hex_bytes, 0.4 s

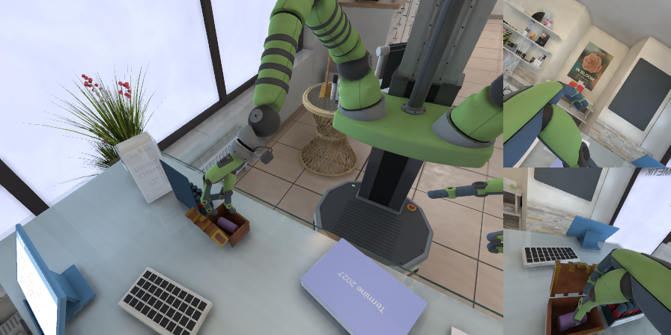R -123 530 415, -12 96 -25, -93 -19 -30, 17, tips 16 17 147, 15 64 144, 6 35 80. L 311 372 253, -96 24 -11, -1 36 93, 118, tips 15 27 141, 23 -110 144, 6 -110 144. Camera 1554, -6 68 73, 100 9 0

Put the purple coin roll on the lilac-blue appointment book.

7D47DE8C47E67D9786E558018108018007E67FA8058007F0800800800800800800000800800800800800800800800800
